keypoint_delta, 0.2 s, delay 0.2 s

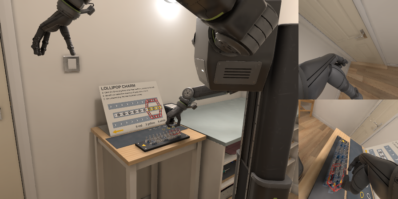R 137 408 1061, 1 100 0, -96 1 -26, 5, tips 15 26 90, 15 53 92, 5 36 62, -8 34 55, -18 33 49. L -281 5 636, 0 100 0, 100 0 -8, 81, tips 13 10 103, 18 -89 104, 3 -89 105, -11 -90 102, -24 -88 86. Base. Camera 466, 0 23 97, 100 -1 0

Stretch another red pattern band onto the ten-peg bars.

R500490500496499498505499500t499500500i500500500m500500500r500500500l501500501 L500500500 B500500500
